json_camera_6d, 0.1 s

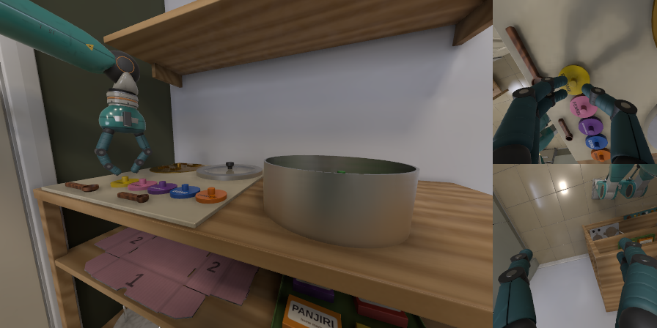R 388 -74 -183, 0 99 15, -82 -9 56, 126, tips 0 -75 146, 12 74 147, -12 74 147. L -302 9 412, -4 99 12, 69 -5 72, 21, tips 0 19 145, 12 -19 146, -12 -19 146. Base. Head 34 9. Camera 121, 0 -99 -15
{"right": {"position": [0.388, -0.074, -0.183], "rotation": [-0.566, 0.124, -0.815, -0.824, -0.090, 0.559], "gripper": 0.126, "thumb": [0.000, -0.075, 0.146], "index": [0.012, 0.074, 0.147], "middle": [-0.012, 0.074, 0.147]}, "left": {"position": [-0.302, 0.009, 0.412], "rotation": [-0.721, -0.111, 0.684, 0.692, -0.053, 0.720], "gripper": 0.021, "thumb": [0.000, 0.019, 0.145], "index": [0.012, -0.019, 0.146], "middle": [-0.012, -0.019, 0.146]}, "base": [0.000, 0.000, 0.000], "head": [0.601, 0.150]}

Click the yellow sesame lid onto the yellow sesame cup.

{"right": {"position": [0.388, -0.074, -0.183], "rotation": [-0.566, 0.124, -0.815, -0.824, -0.090, 0.559], "gripper": 0.126, "thumb": [0.000, -0.075, 0.146], "index": [0.012, 0.074, 0.147], "middle": [-0.012, 0.074, 0.147]}, "left": {"position": [-0.302, 0.024, 0.414], "rotation": [-0.721, -0.113, 0.683, 0.691, -0.054, 0.721], "gripper": 0.013, "thumb": [0.000, 0.015, 0.145], "index": [0.012, -0.015, 0.147], "middle": [-0.012, -0.015, 0.147]}, "base": [0.000, 0.000, 0.000], "head": [0.600, 0.150]}
